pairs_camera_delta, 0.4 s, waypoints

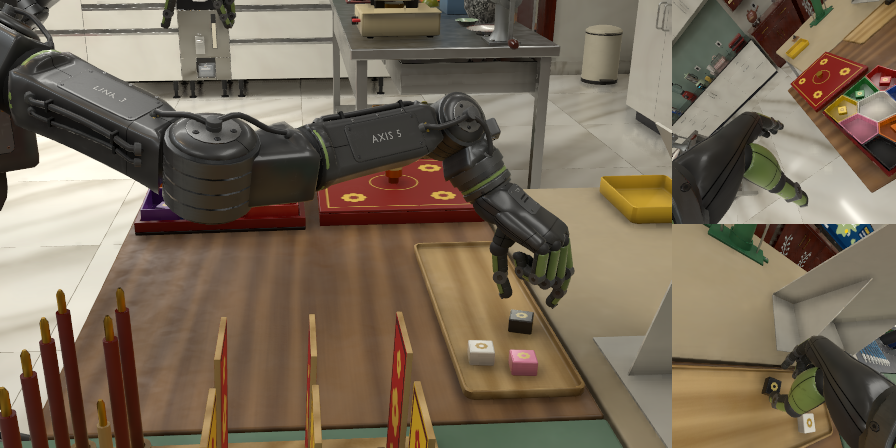R 231 82 991, 0 93 36, 90 16 -41, 25, tips 15 19 124, 15 74 125, 6 43 74, -10 40 66, -21 39 59. L -261 -380 1559, 1 93 37, -100 -1 4, 96, tips 15 12 123, 21 -106 124, 4 -106 125, -13 -107 122, -28 -104 102. Base. Camera 495, -1 -93 -37

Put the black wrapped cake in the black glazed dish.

R: position x=-7 y=+7 z=+1 rotation rx=+0.4 ry=-9.3 rz=-3.5 thumb thumb_x=+0 thumb_y=+0 thumb_z=+0 index index_x=+0 index_y=+0 index_z=+0 middle middle_x=+0 middle_y=+0 middle_z=+0 ring ring_x=+0 ring_y=+0 ring_z=+0 little little_x=+1 little_y=+0 little_z=+0 | L: position x=+0 y=+0 z=+0 | base forward=+0 left=+0 turn_left=+0.0
